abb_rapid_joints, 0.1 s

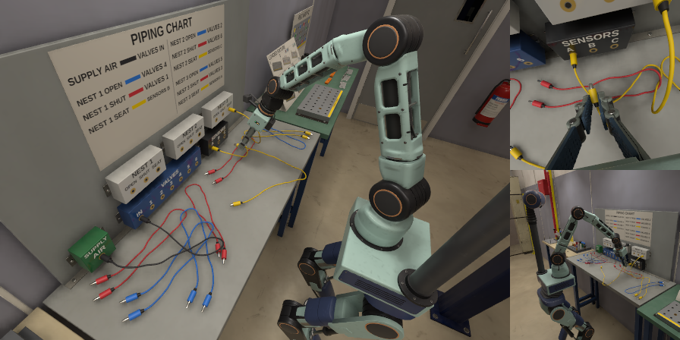R joints 29 24 6 110 21 27 -47, 555 -173 87, 40 4 -91, 10 -100 -1, 14. Torso joints 327. Base. Camera 205 568 696, 27 -69 -67, -90 -43 8
MoveAbsJ [29.3,23.6,6.1,109.9,20.9,27.4,-46.7], vmax, fine, tool0;
g_MoveTo 13.8;
Set_torso [327.1];
Set_base [0.0,0.0,0.0];

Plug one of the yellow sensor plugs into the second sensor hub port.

MoveAbsJ [22.5,28.9,1.1,100.8,17.0,30.2,-36.7], vmax, fine, tool0;
g_MoveTo 0.4;
